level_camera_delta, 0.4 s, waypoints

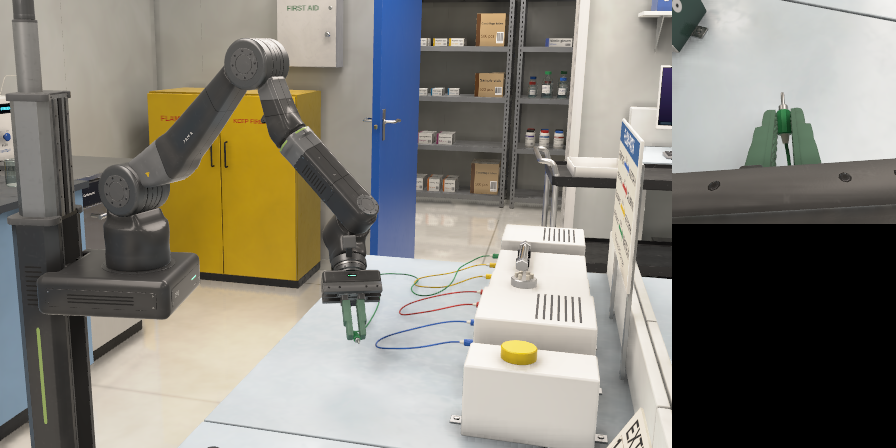R 40 515 1350, 9 67 -73, -99 0 -12, 12. Base. Camera 598, 0 22 97, 100 -1 0

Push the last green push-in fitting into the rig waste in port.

R527490429496448498488 B500500500
